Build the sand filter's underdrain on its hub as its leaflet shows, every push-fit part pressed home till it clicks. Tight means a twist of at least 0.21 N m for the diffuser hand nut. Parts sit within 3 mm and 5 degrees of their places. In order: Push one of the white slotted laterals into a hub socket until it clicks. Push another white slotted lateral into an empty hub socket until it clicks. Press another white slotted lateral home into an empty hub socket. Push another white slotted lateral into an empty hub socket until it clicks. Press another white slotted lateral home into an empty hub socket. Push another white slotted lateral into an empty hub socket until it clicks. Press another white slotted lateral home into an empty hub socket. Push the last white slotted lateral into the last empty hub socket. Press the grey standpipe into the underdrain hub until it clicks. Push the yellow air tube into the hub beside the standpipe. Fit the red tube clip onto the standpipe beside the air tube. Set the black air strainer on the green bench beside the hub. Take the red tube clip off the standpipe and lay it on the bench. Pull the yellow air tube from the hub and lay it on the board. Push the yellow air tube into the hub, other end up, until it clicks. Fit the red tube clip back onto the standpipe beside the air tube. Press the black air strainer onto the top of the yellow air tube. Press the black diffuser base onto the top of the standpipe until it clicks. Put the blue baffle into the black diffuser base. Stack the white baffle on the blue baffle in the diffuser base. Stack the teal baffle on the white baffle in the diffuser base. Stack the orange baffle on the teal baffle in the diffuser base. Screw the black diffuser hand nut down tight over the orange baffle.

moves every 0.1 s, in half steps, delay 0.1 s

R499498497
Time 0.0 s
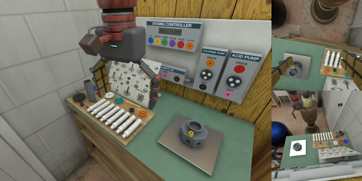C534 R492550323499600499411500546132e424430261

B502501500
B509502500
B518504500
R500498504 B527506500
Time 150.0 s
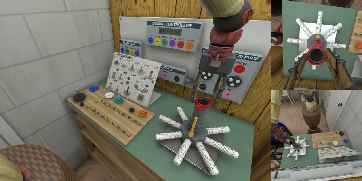C534 R563575353500600500414500551058e480457310

hold
hold
R496494498
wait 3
R496514498
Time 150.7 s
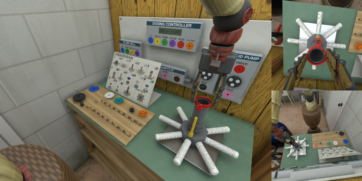C534 R563574352500600500414500551058e480456309

R496530498
R496540498
R497534501
R496526500
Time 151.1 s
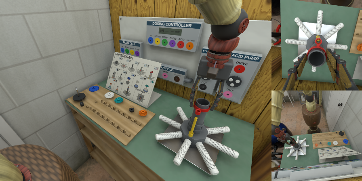C534 R563582352500600500414500551058e482459311

R496514500
R496508498
R498508499
R496510498
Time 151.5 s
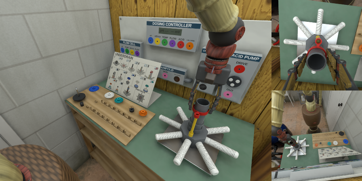C534 R563585352500600500414500551058e483461311

R498510499
R496506498
hold
hold
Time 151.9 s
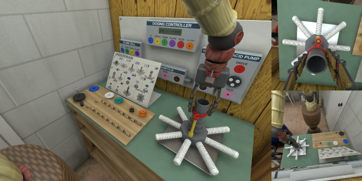C534 R563587352500600500414500551058e483461311

hold
R498514499
R498532499
R496546498
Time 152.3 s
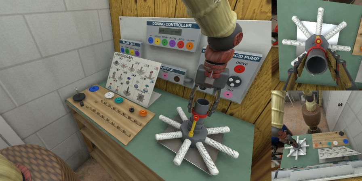C534 R563590352500600500414500551058e485463312

R496544500
R496534500
R496522498
R496508498
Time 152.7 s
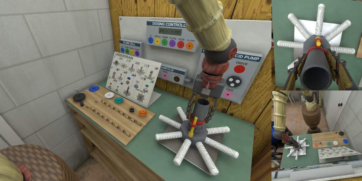C534 R563598353500600500414500551058e487467313

hold
hold
R496500498500500500510
hold
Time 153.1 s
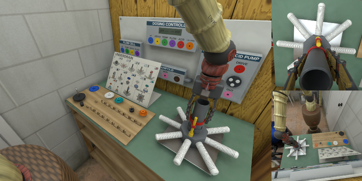C534 R563598352500600500414500551058e487467313

hold
hold
hold
hold
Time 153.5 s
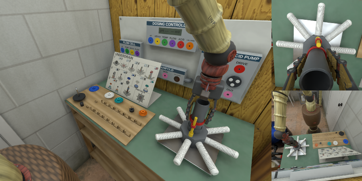C534 R563599352500600500414500551066e487467313

hold
hold
R498492499
R498478499
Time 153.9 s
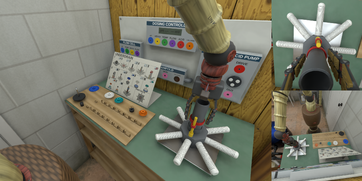C534 R563599352500600500414500551068e487467313

R498460499
R496436500
R496416500
R496396498
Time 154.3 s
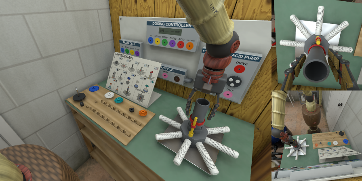C534 R563588353500600500414500551068e483461311

R494386499500498500500
R477384506500492500500
R453392519499486502500
R421424534499482502500
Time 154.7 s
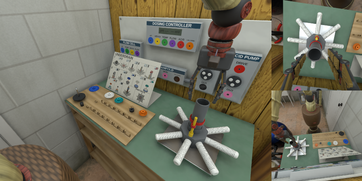C534 R559566354500600501412500547068e474451308

R393464545499480502500
R379504552499478502500
R379520552500478500500
R382534549500478500500
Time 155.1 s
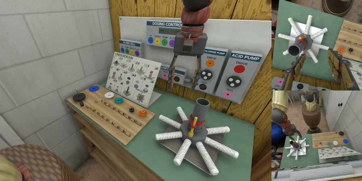C534 R537564364500600500406500533068e461445309

R383538547499478502500
R382540549501478503500
R382538549501478503500
R382538549502478501500
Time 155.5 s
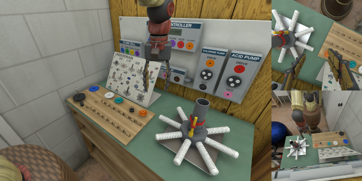C534 R514572374500600500402500518068e451443313

R382540549502480501500
R382540549502480501500
R384540550501478503500
R385538548501478503500
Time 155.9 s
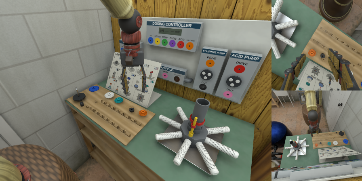C534 R490580384501600500400501504068e443443318

R385540548501478503500
R385540548502478501500
R385540548502478501500
R387540549502478501500
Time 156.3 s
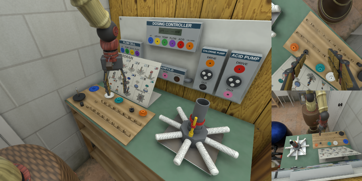C534 R467589393501600500401501489068e435446325

R387540549501478503500
R386540551501478503500
R385540548501478503500
R385540548501478503500
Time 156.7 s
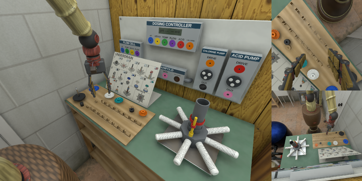C534 R443598403501600499404501473068e427450335

R387538549504478502500
R387538549504478502500
R388538547501478503500
R393536545501480503500
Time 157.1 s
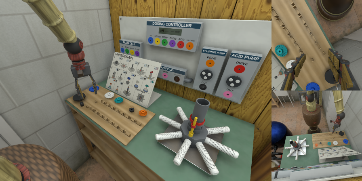C534 R420606413501600499409501459068e417457344

R405532543501482503500
R429524532502486501500
R452516521504492502500
R478506509503496504500
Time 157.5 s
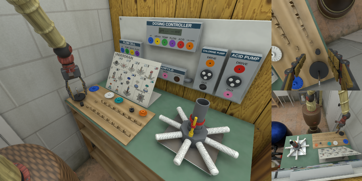C534 R405612420501600499413501450068e409463351

hold
hold
R501496498500500500500
hold
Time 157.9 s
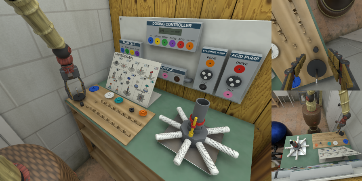C534 R404612421500600500414500450068e408463351

hold
R501510498500500500466
R504522497
R504530497
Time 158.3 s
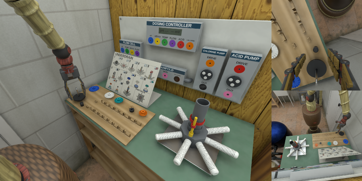C534 R404615421500600499414500450068e408465352

R503526499
R503526499
R503528499
R503528499
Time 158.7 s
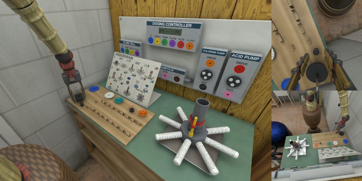C534 R404621421500600499414500450038e408469356

R501528498502500501500
R502528496
R502528496
R501526498
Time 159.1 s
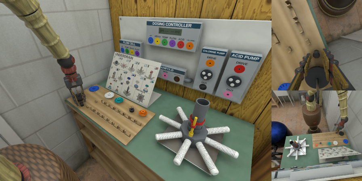C534 R404627421500600500414500450034e408473358

R499524497
R501514498
hold
hold
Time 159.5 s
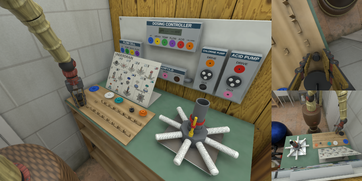C534 R404631421500600500414500450034e408476360

hold
R499496497
hold
hold
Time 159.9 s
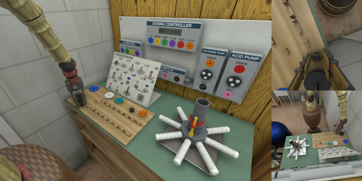C534 R404631421500600500414500450034e408476360

R504496497
hold
hold
hold
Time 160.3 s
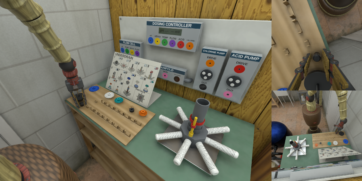C534 R405631421500600500414500450034e408476360

R499498497500500500478
hold
hold
hold
hold
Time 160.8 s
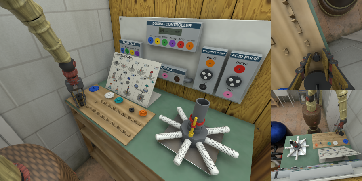C534 R404631421500600500414500450025e408476360

hold
hold
hold
hold
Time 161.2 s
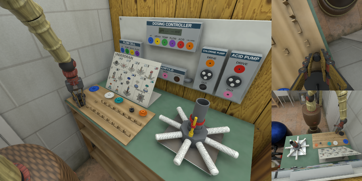C534 R405631421500600500414500450020e408476360

hold
R502494496
R502484496
R504470496
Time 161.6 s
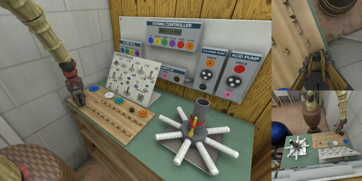C534 R405631421500600500414500450020e408475360

R521452488500504500500
R545440476500506500500
R573432460500510500500
R592430449500514500500
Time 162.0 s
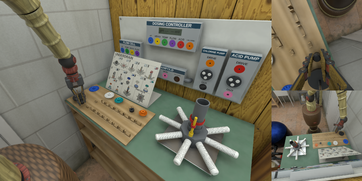C534 R410622418500600500412500452020e413466353

R603430446498516499500
R606434443498516499500
R606438443499514497500
R607440441499514497500
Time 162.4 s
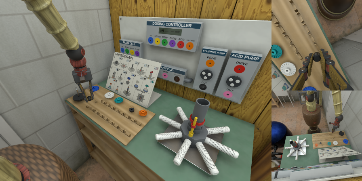C534 R431609408499600501408499462020e424455341

R607438441499514497500
R607438441498516499500
R607438441498516499500
R609438442496516498500
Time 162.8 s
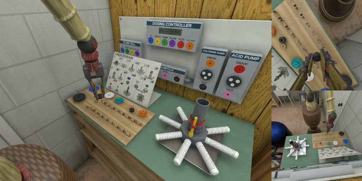C534 R452597396499600501404500471020e432447328

R609440442496516498500
R609438442499514497500
R607438441499514497500
R607438441499516497500
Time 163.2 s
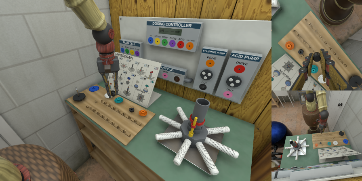C534 R473585386499600501402500481020e438442317

R607440441496516498500
R609438442496516498500
R609440442498514499500
R609438442498516499500
